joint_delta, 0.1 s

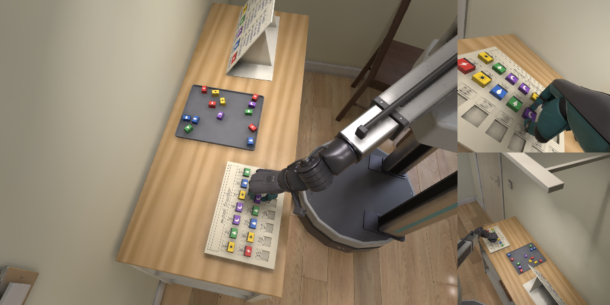R joints -53 73 90 -36 -50 66, 495 461 38, 3 1 -100, 100 9 3, 3, tips 15 31 121, 16 66 122, 7 32 70, -8 29 65, -17 31 57. Torso joints 705. Base. Camera 496 779 855, 14 -47 -87, -95 -31 1

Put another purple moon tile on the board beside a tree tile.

R500500500500500500512t500492500i500507500m500501507r500500505l499500505
